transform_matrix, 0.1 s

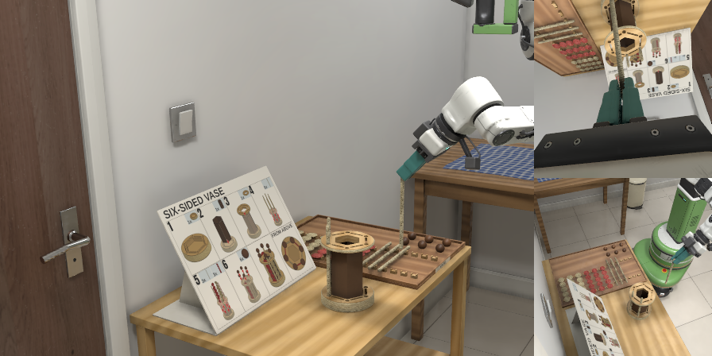R 493 578 336, 67 -4 -74, 6 100 0, 8. Base. Camera -40 2018 774, 50 -82 -28, -86 -51 -3
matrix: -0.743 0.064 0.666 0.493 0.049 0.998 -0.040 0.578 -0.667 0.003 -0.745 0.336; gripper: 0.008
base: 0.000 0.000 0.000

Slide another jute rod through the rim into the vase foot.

matrix: -0.744 0.063 0.666 0.521 0.049 0.998 -0.040 0.576 -0.667 0.003 -0.745 0.349; gripper: 0.007
